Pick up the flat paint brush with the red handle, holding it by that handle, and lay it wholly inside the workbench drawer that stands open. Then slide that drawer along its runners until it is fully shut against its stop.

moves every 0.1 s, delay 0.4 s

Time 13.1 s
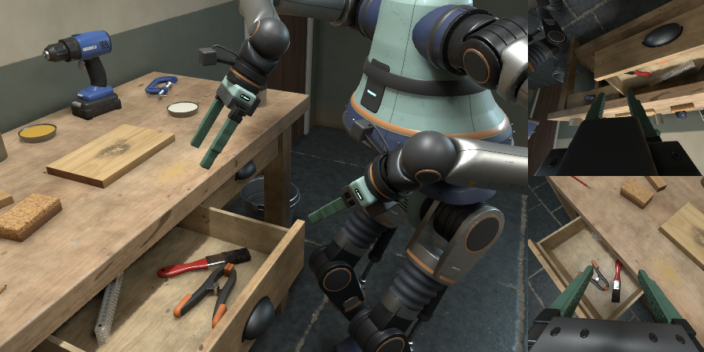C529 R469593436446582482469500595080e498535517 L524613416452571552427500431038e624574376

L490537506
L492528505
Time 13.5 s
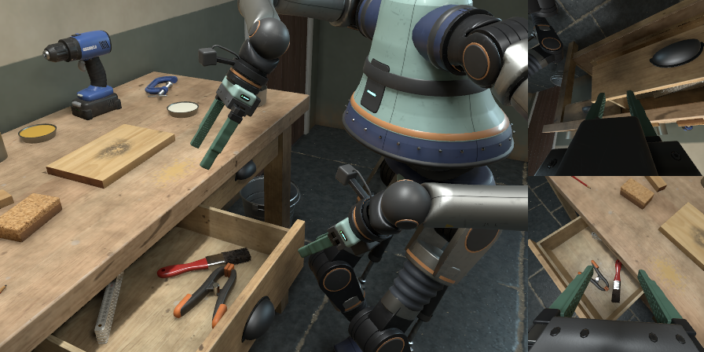C529 R469593436446582482469500595080e498535517 L520634418452571551427500431038e620583379

hold
hold
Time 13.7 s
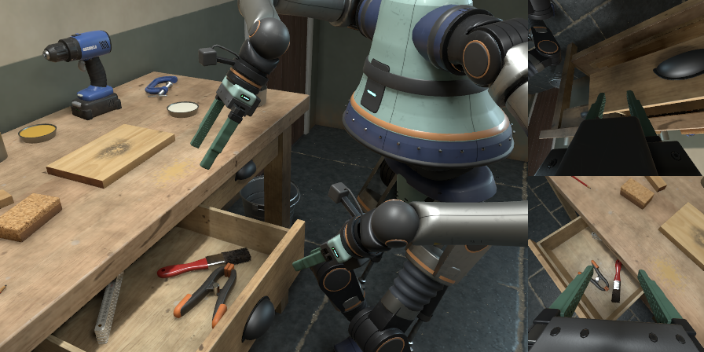C529 R469593436446582482469500595080e498535517 L518642420452571551427500431038e617589382

hold
hold
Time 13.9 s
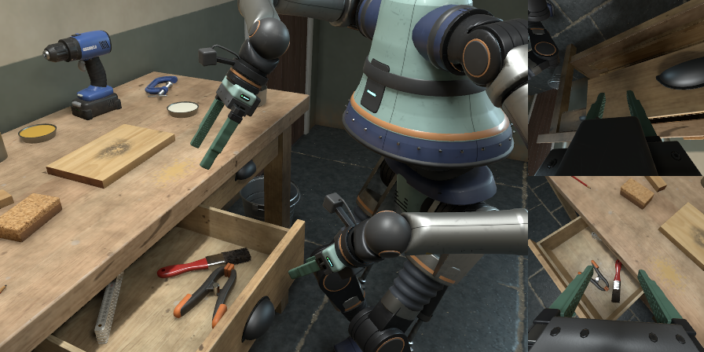C529 R469593436446582482469500595080e498535517 L517646420451571551427500431038e616592384

L492501506502499501500
L482501514503499503500
L470501520504496504500
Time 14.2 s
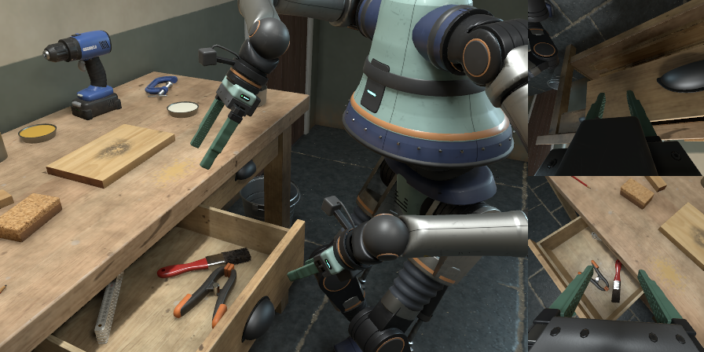C529 R469593436446582482469500595080e498535517 L516647421451571551427500431038e615593384

L460500524505494506500
L451500528505493506500
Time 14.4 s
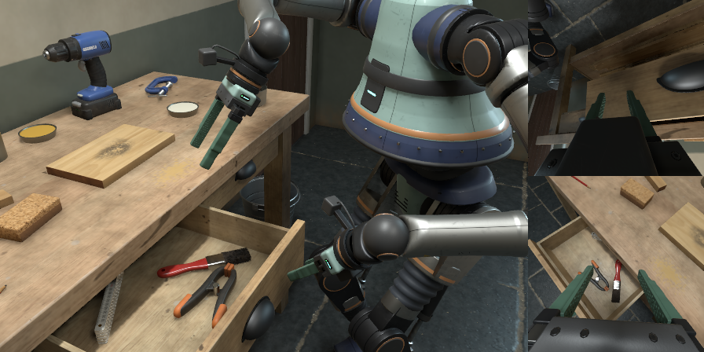C529 R469593436446582482469500595080e498535517 L516647421451571551427500431038e615593384

L449500529505492506500
L449500529505492507500
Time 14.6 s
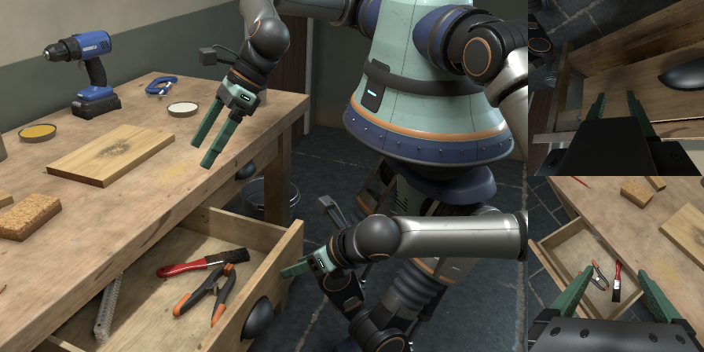C529 R469593436446582482469500595080e498535517 L512648423449568552429500430038e613596386

L449500528505492507500
L449500527505492506500
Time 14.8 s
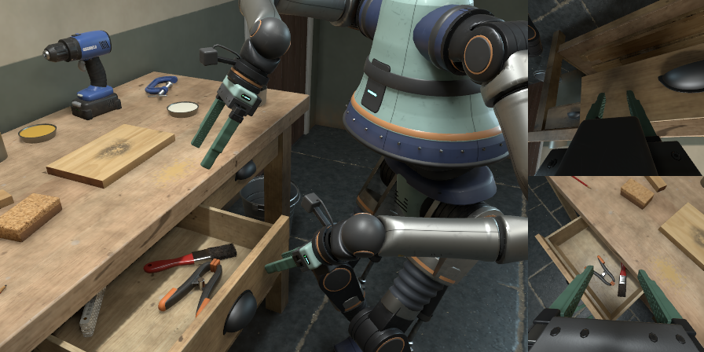C529 R469593436446582482469500595080e498535517 L503648428443564551432499426038e609601389

L449500527505492506500
L449500527505491507500
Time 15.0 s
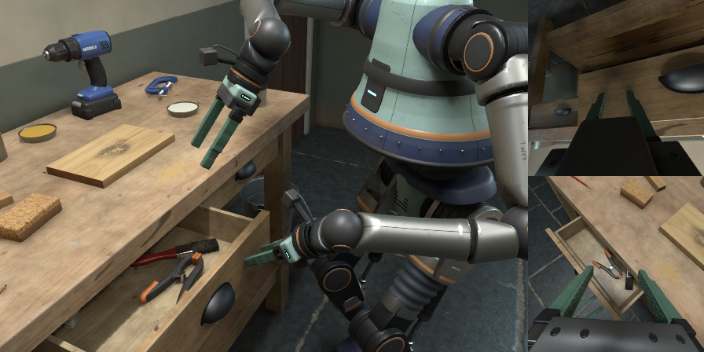C529 R469593436446582482469500595080e498535517 L493648434438560549437499422038e602607394

L450499525505491507500
L454499523504493506500
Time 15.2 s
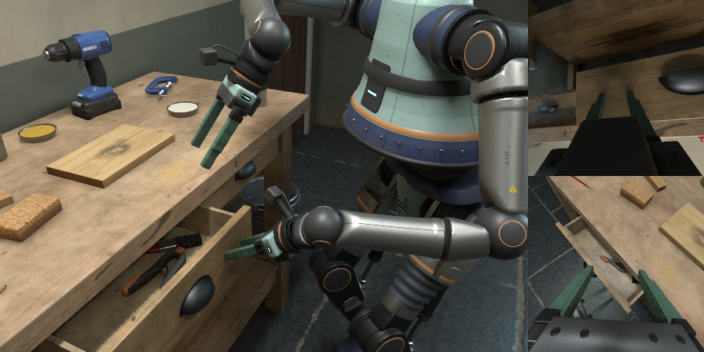C529 R469593436446582482469500595080e498535517 L482648439432556547442499418038e595611401

L460499521503496504500
L468499516502498503500
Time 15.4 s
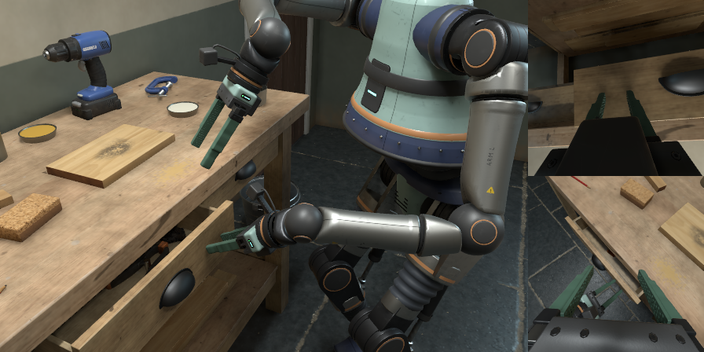C529 R469593436446582482469500595080e498535517 L472648444427551545447499415037e588614407

L477498512
L483498508
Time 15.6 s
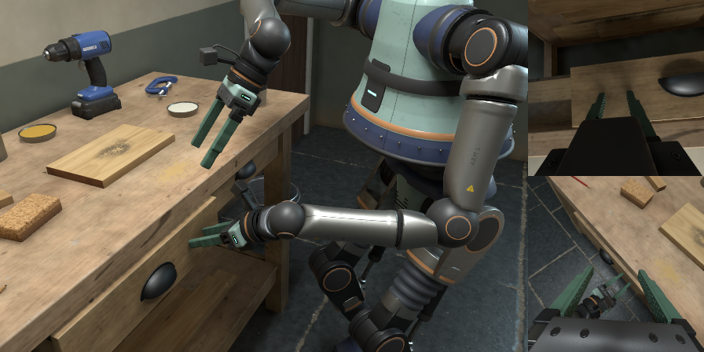C529 R469593436446582482469500595080e498535517 L462648449422546542453500412038e581616415

L487498506500500501500
L493499504
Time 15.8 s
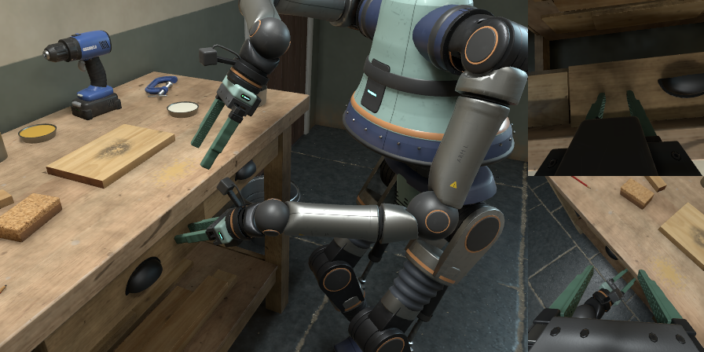C529 R469593436446582482469500595080e498535517 L454648453420544540455500411038e574616420

L495499503
hold
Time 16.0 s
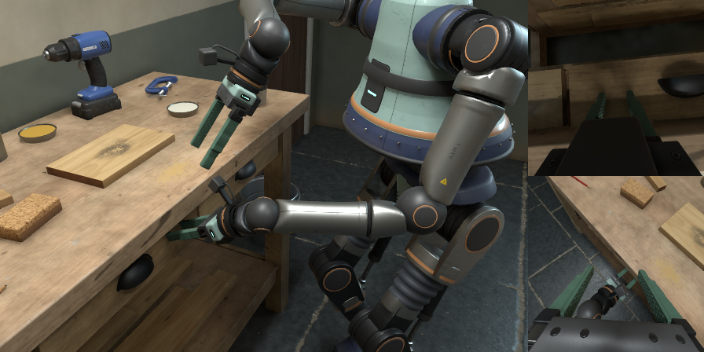C529 R469593436446582482469500595080e498535517 L450648455419543540455500410038e570615423

hold
L504499498
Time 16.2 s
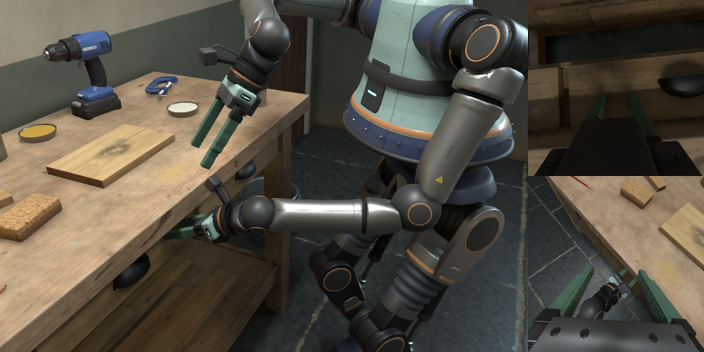C529 R469593436446582482469500595080e498535517 L449648455419543540456500410038e567614424

L515498492500500501516
L528498485e528507483
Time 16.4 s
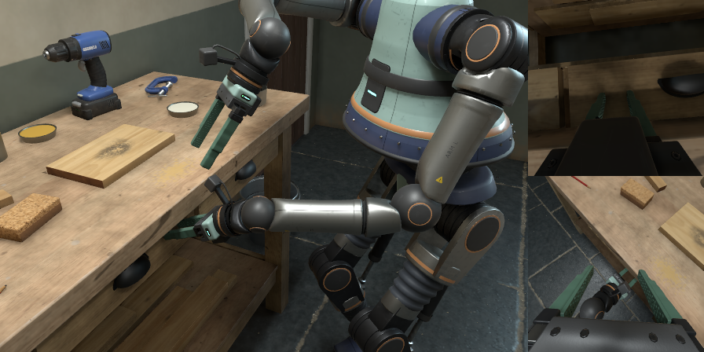C529 R469593436446582482469500595080e498535517 L449648455419543540456500410038e567614424

L534493481500500500528
L535492482
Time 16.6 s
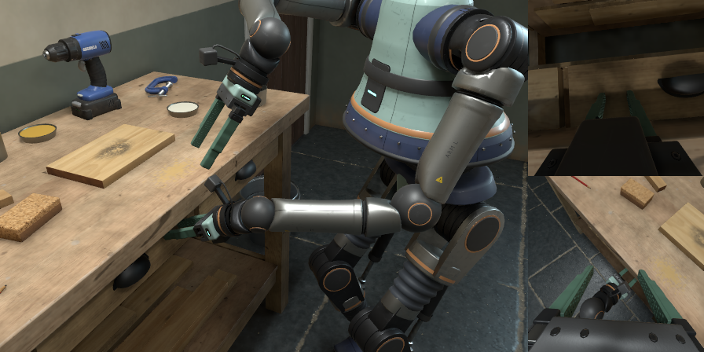C529 R469593436446582482469500595080e498535517 L449648455419543540456500410038e567614424

L533491483500500500519
L525493487
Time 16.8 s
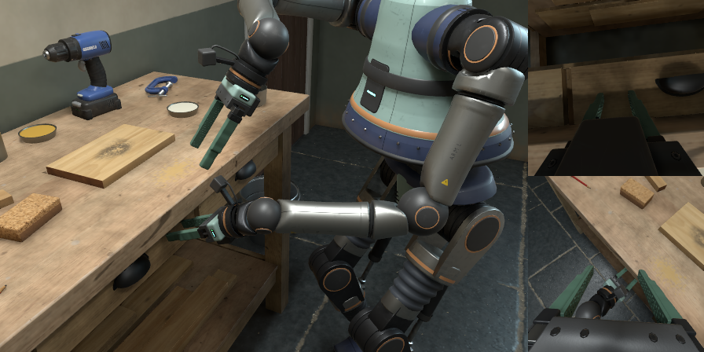C529 R469593436446582482469500595080e498535517 L453647453419542540456500410048e571616423

L517495491
L508498495
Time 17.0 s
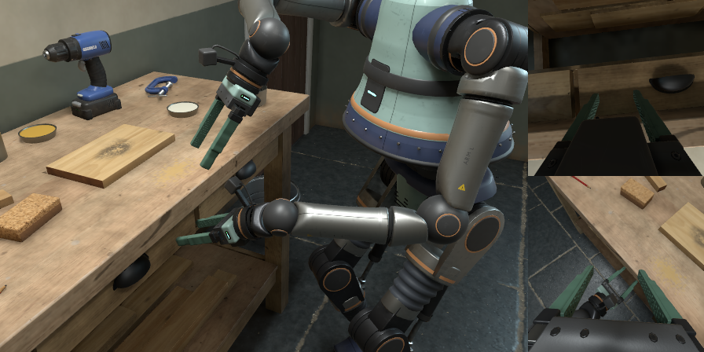C529 R469593436446582482469500595080e498535517 L461645449419543540456500410066e578617418

hold
L500500500
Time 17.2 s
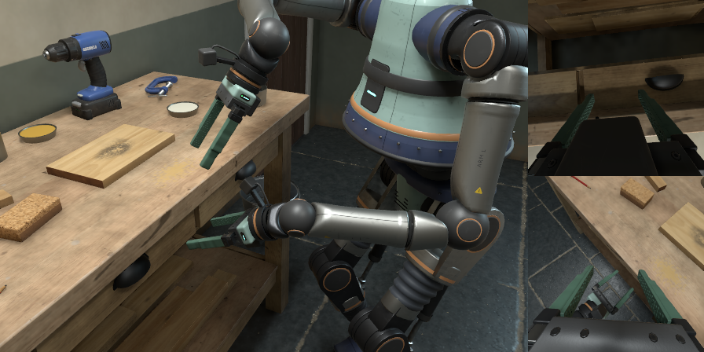C529 R469593436446582482469500595080e498535517 L468643446419543540456500410080e586618415

hold
hold
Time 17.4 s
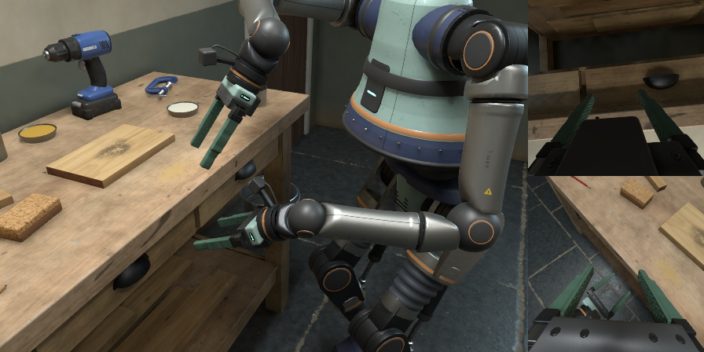C529 R469593436446582482469500595080e498535517 L471643444419542540456500410080e590617413

hold
hold
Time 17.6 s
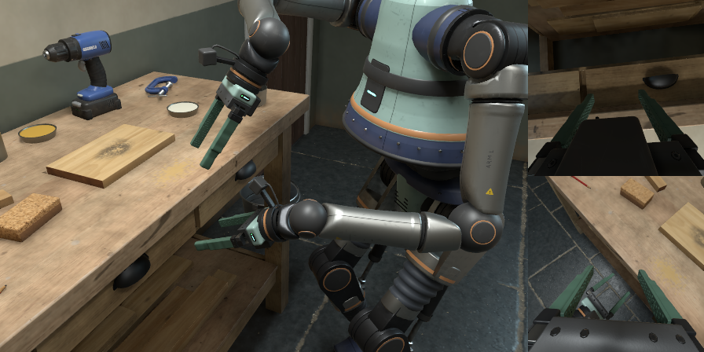C529 R469593436446582482469500595080e498535517 L471643444419542540456500410080e590617413

hold
hold
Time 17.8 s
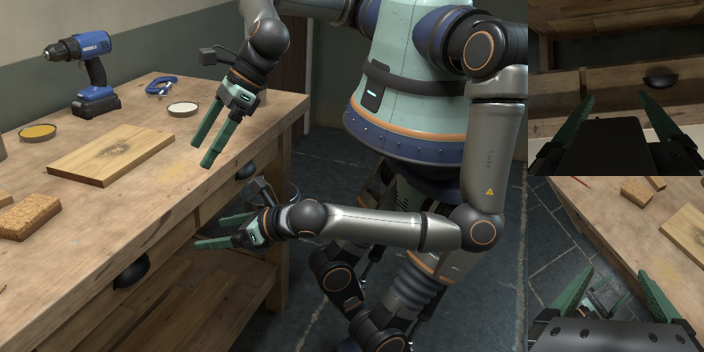C529 R469593436446582482469500595080e498535517 L471643444419542540456500410080e590617413

hold
hold
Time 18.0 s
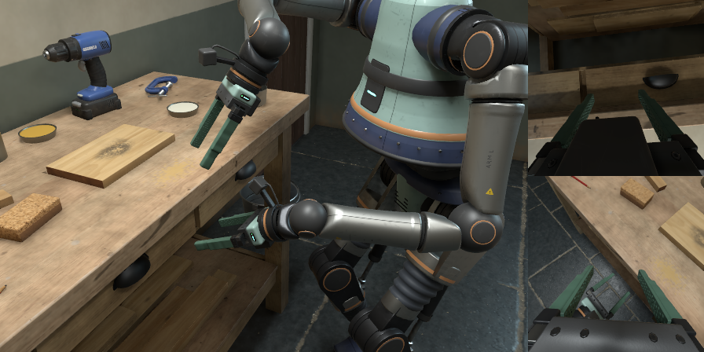C529 R469593436446582482469500595080e498535517 L471643444419542540456500410080e590617413

hold
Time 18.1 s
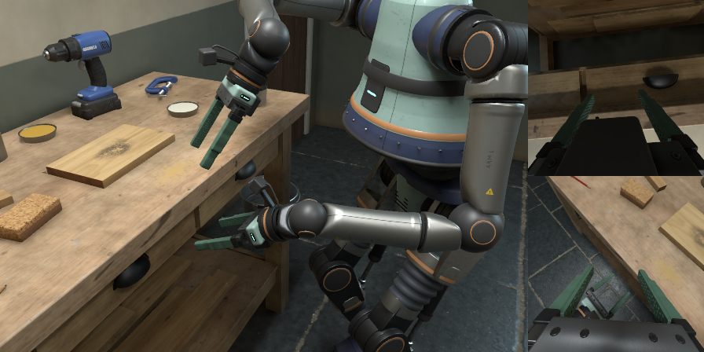C529 R469593436446582482469500595080e498535517 L471643444419542540456500410080e590617413

hold
hold
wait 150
done
